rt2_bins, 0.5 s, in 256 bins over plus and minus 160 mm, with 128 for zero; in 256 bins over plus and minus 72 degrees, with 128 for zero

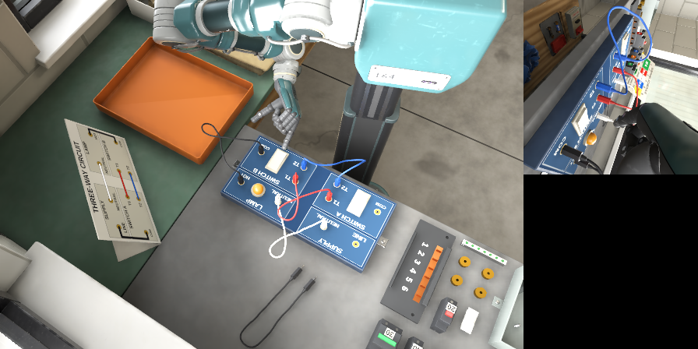R 47 -256 101, 72 -50 -47, 55 84 -5, 70, tips 16 -11 123, 15 104 124, 7 44 75, -10 41 66, -21 39 60. Base. Camera 634 -103 1113, -41 -13 -90, -21 98 -5

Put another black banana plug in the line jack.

0 132 130 145 130 129 129 110 127 139 129 128 120 129 128 128 128 128 128 128 128 128 128 128 128 128
